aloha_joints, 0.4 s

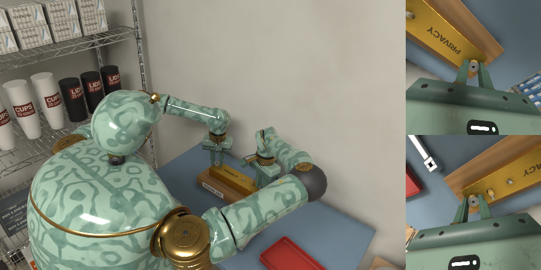R joints 110 26 -111 84 -105 91 -136, 547 -142 952, -1 -1 -100, 28 96 -1, 23. L joints 107 16 -107 78 129 -93 115, 549 75 951, 0 1 -100, -47 88 1, 22. Torso joints 300. Base. Camera -195 -528 1714, 62 56 -55, 67 -74 -1
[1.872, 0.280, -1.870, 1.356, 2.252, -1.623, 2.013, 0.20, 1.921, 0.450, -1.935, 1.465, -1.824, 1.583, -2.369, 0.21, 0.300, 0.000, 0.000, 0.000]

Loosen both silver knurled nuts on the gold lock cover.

[1.920, 0.267, -1.944, 1.360, 2.285, -1.559, 2.389, 0.00, 1.937, 0.444, -1.960, 1.466, -1.802, 1.562, -2.770, 0.00, 0.300, 0.000, 0.000, 0.000]
